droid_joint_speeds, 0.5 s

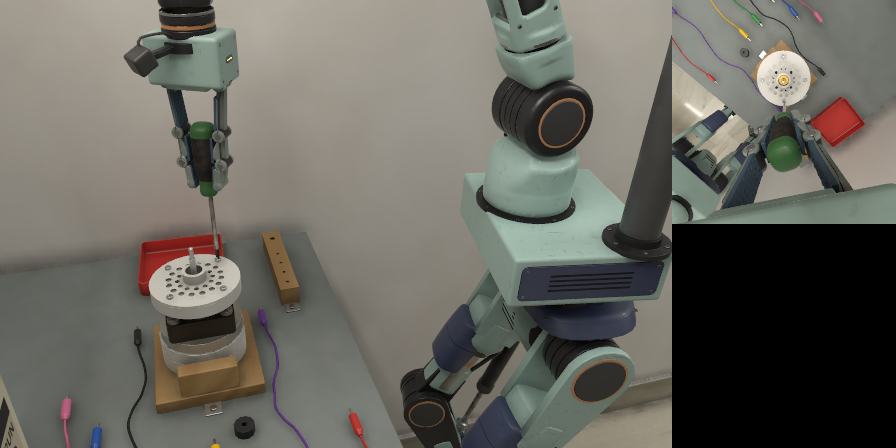R joints -12 18 -4 94 2 68 -64, 503 74 297, 0 1 -100, 94 -33 -1, 26. Torso joints 386. Base. Camera 385 810 642, -6 -86 -51, -100 7 0

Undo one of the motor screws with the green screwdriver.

[-0.29, 0.03, -0.38, -0.02, 0.15, 0.01, 1.97, 1.00, 0.002, 0.000, 0.000, 0.000]
